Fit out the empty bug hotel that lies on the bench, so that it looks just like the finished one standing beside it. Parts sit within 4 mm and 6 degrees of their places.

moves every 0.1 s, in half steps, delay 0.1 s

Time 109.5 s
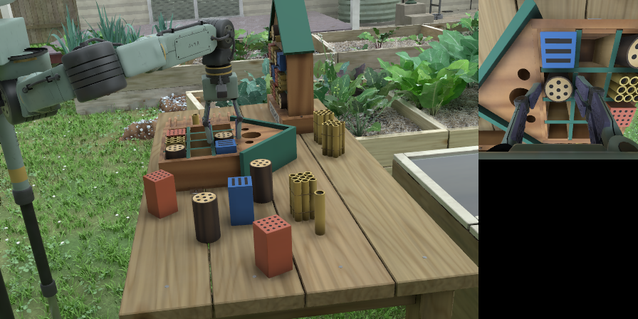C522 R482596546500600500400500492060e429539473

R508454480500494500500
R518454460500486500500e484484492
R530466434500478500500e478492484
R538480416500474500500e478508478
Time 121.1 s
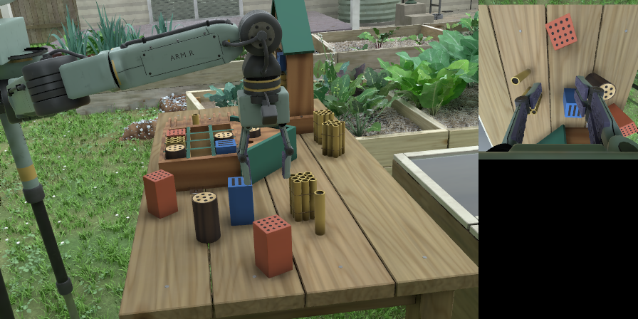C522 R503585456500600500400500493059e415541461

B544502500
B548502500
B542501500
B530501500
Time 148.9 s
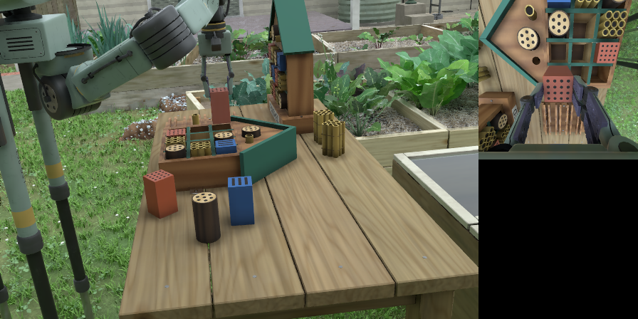C522 R480576576500600499400500492048e461529489

R500506498e500506496
Re498500496
hold
R500498500
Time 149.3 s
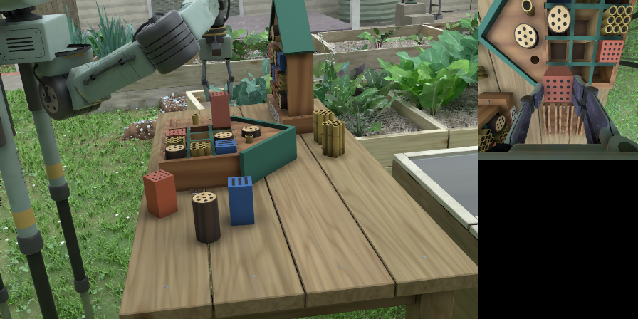C522 R480578576500600500400500492048e461530489

hold
hold
R498508502
R498516502
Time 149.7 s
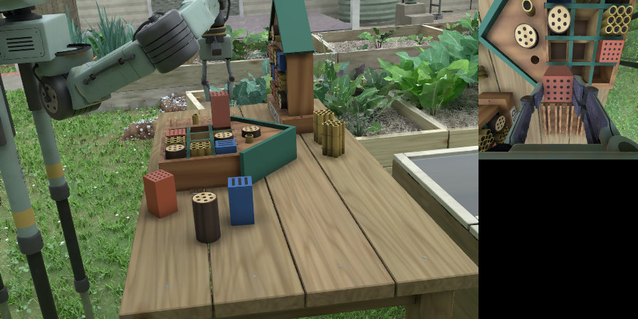C522 R479578576500600500400500492048e461530489

R498522502
R500524502
R500538500
R500552500e504520492
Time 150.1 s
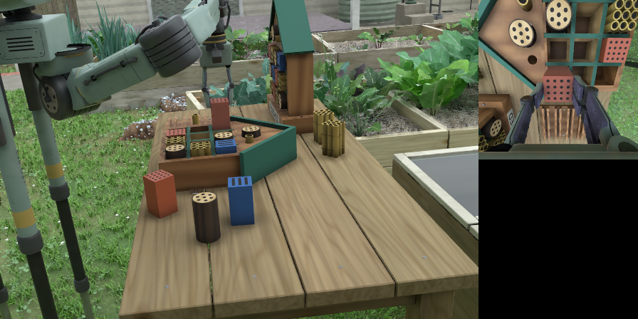C522 R479583577500600500400500492048e462532489

R500558500e504520494
R500550500
R498536500
R498522500
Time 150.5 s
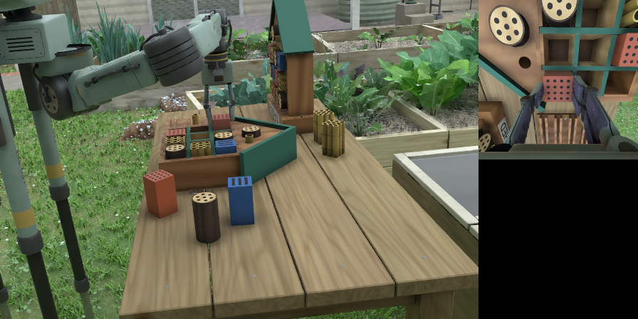C522 R479596577500600500400500492048e464538488

R500508500
hold
hold
R500502500500500502512
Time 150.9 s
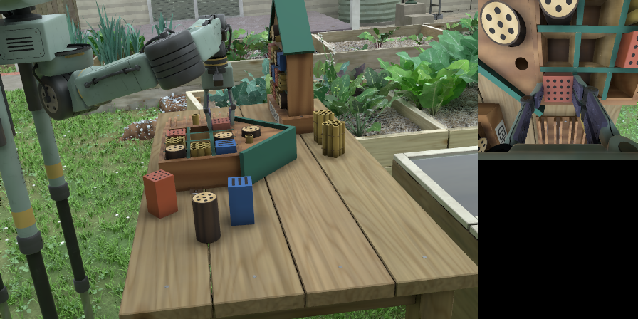C522 R479597577500600500400500492048e464538488

hold
R500502500500500500500
hold
hold
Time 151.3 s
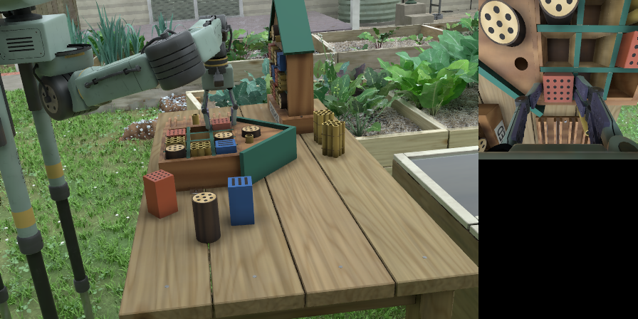C522 R479597577500600500400500492060e464539488

hold
R500494500
R500480500
R508466502
R522456502
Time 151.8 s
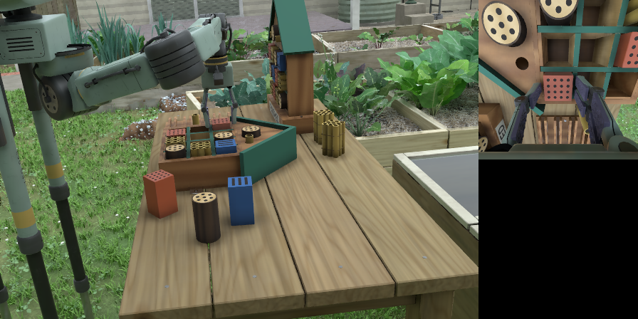C522 R479596577500600500400500492060e464538488

R544458504500498500500e504482516
R574466510500496500500e514488526
R594478512500494500500e524500536
R602488512500494500500e526504540
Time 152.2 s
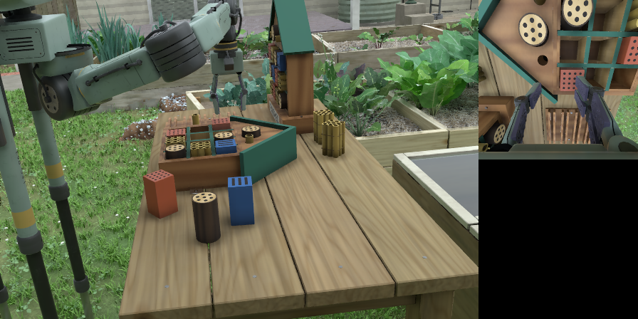C522 R491586578500600500400500490060e466535493

R606492512e528506544
R604496512500496498500e528506548
R602500512500494498500e528510550
R602502512500494498500e528512556
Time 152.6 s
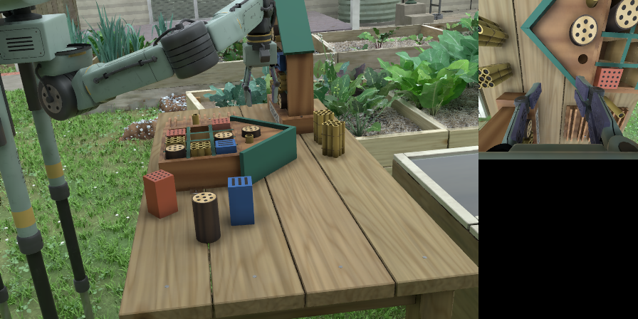C522 R511585581499600500401499487060e471536501

R604504512500494498500e528510562
R604504512500494496500e526510566
R602504512500496496500e524512572
R598506512500496498500e522514582
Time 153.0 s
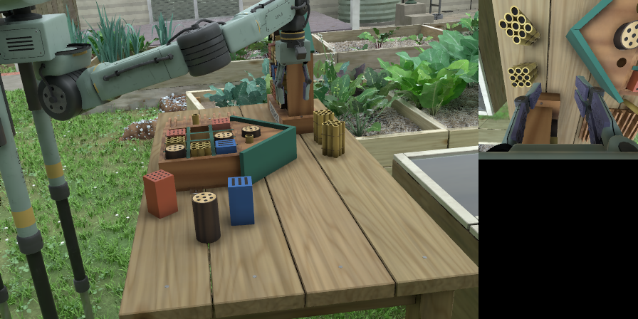C522 R533585583499600500402499482060e477539515

R584510510500496498500e516512576
R560514508
R534514504500498496500
R514516502
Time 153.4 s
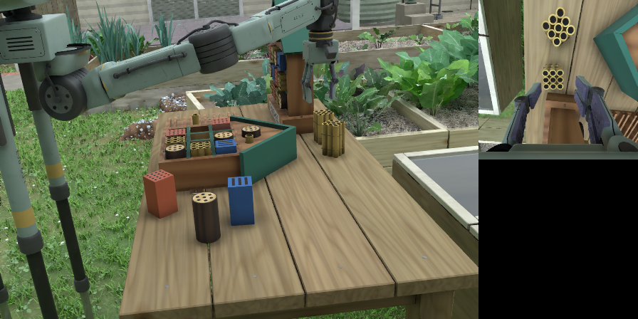C522 R551587586498600500402499480060e481542532

R504514500
R500508500
hold
hold
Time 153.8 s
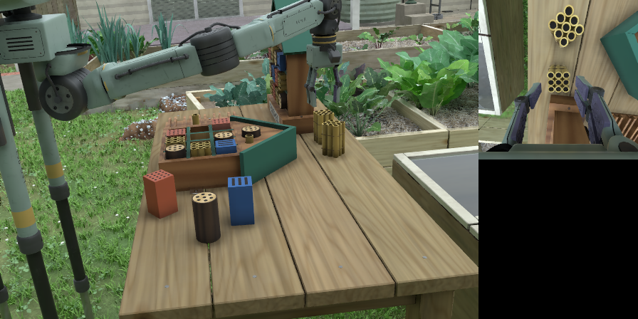C522 R552589586500600500402500479060e481543532

hold
R500510502
R500520502
R500534502
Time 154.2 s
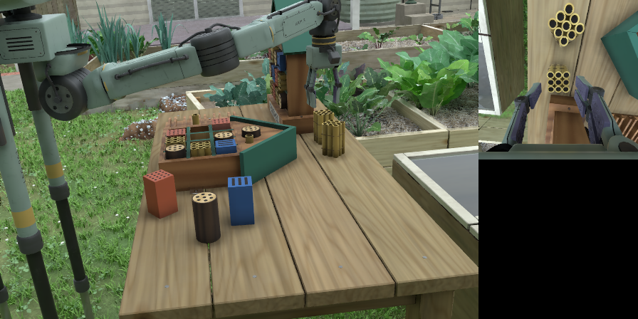C522 R552591586500600500402500479060e481543531

R500540502
R500536502
R500526500
hold
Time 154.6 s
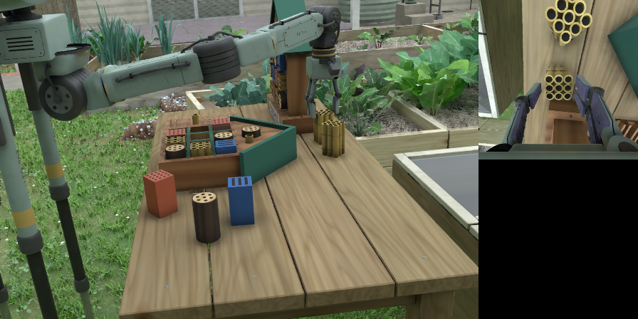C522 R552598586500600500402500479060e482548530

R500504500
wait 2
R500500500500500500460
R500500500500500500460
R500500500500500500460
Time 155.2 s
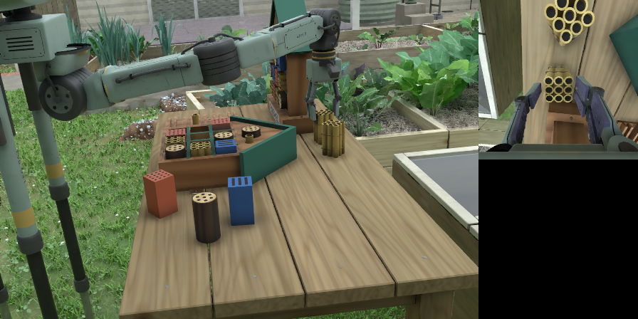C522 R552599586500600500402500479059e482549530

R500500500500500500460
R500500500500500500460
R500500500500500500490
R500500500500500500490
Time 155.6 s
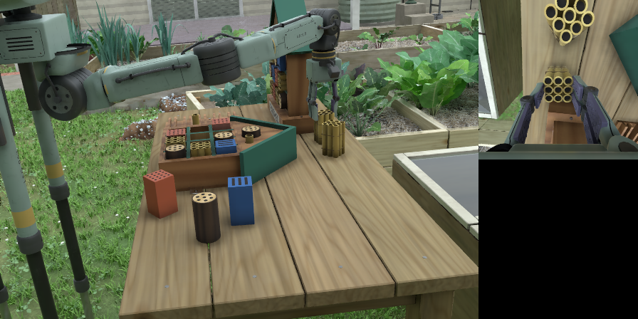C522 R552599586500600500402500479048e482549530

R500500500500500500490
hold
hold
R500492500
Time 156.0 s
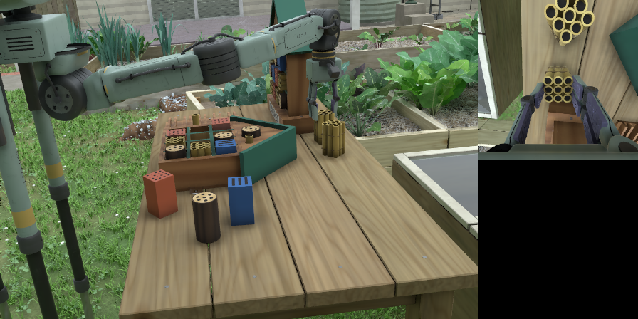C522 R552599586500600500402500479047e482548530

R500480500
R494458500e494474500
R486432498e492456500
R470414494
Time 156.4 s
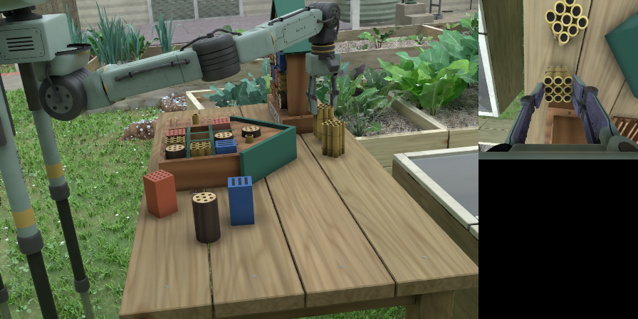C522 R551593586500600500402500479047e482546530

R448416494500502500500
R428430492
R414446490498504502500e476466440
R404460490500504502500e474468436
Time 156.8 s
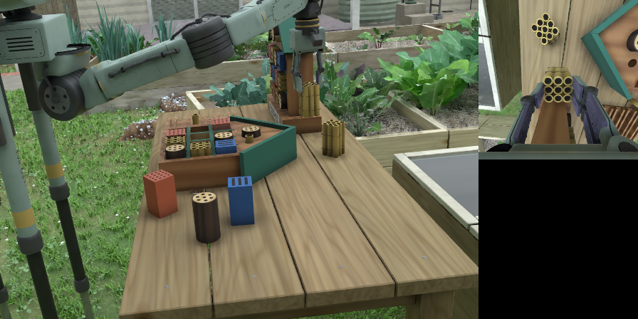C522 R539576585501600500402501481047e478537523

R398472488500504502500e472476434
R394484488500504502500e472484436
R394492488500504504500e472486442
R394496488500504504500e472488448
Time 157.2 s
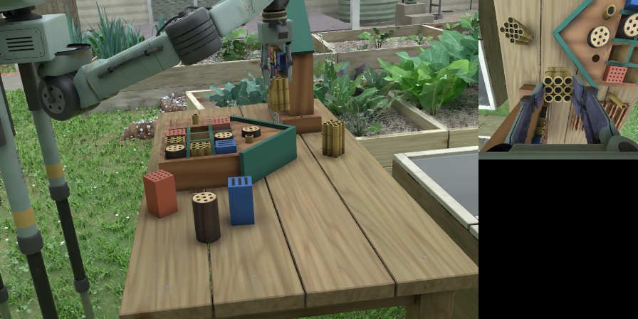C522 R517571582501600500401501484047e472531508

R392498488500504502500e470490450
R394500490500504502500e470492454
R394500490500504502500e472490460
R394500488500504502500e472490462
